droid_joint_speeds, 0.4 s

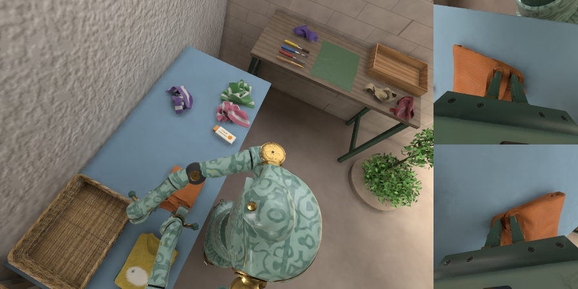R joints 91 -22 -122 33 -121 115 27, 526 -6 31, -8 -49 -87, -16 -86 49, 20. L joints 78 35 -97 117 91 -61 88, 369 17 33, -9 -49 -87, 15 85 -50, 21. Torso joints 275. Base. Camera 303 151 1148, 1 -44 -90, -96 -26 12

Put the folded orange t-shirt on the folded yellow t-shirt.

[0.13, 0.17, 0.13, 0.34, 0.04, -0.07, 0.17, 0.75, 0.13, -0.01, -0.01, 0.06, 0.09, -0.13, 0.13, 0.75, 0.000, 0.000, 0.000, 0.000]
